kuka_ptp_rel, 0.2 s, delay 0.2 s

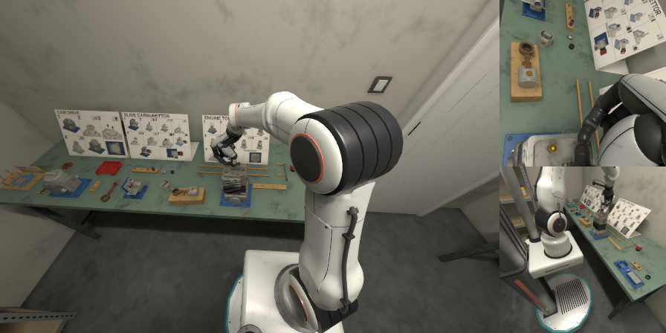R joints -25 15 105 7 47 -56, 537 292 1032, -14 -18 -97, 54 81 -23, 0, tips 24 55 154, 27 77 157, 9 62 91, -14 59 81, -30 58 74. Torso joints 571. Base. Head 3 49. Camera 19 162 1634, 65 3 -76, 5 -100 0

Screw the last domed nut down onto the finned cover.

PTP_REL {A1 -1.84, A2 -1.04, A3 1.33, A4 -9.50, A5 -1.54, A6 21.36}
